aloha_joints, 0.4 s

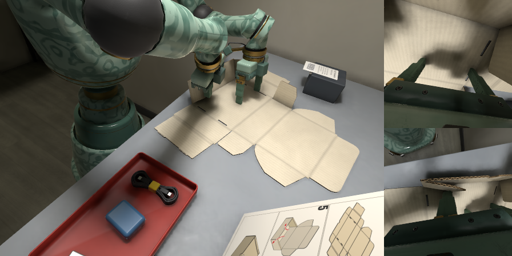R joints 93 23 -111 108 -120 59 -98, 413 -6 855, 5 32 -94, 14 93 33, 0. L joints 48 10 -42 86 74 -125 64, 530 83 836, 16 -6 -98, 38 92 0, 101. Torso joints 314. Base. Camera 531 -589 1263, -18 70 -69, 93 35 10
[0.832, 0.176, -0.740, 1.507, 1.291, -2.173, 1.112, 0.91, 1.625, 0.405, -1.942, 1.884, -2.102, 1.031, -1.714, 0.00, 0.314, 0.000, 0.000, 0.000]

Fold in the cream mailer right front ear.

[0.820, 0.168, -0.764, 1.476, 1.235, -2.130, 1.087, 0.92, 1.639, 0.410, -1.944, 1.873, -2.076, 1.052, -1.728, 0.00, 0.313, 0.000, 0.000, 0.000]
